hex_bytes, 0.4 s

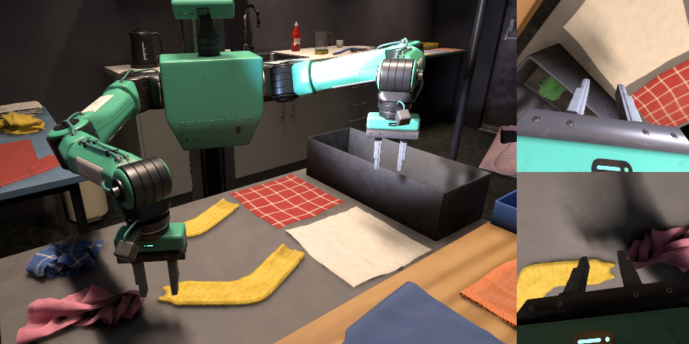R -186 460 548, 0 100 0, -100 0 -8, 44. L 303 349 840, 3 100 2, -95 3 30, 40. Base. Camera 534, -1 40 92, 100 2 0

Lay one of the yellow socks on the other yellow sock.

7527E98268018068319ABA1FA728927D7809479A22800800800
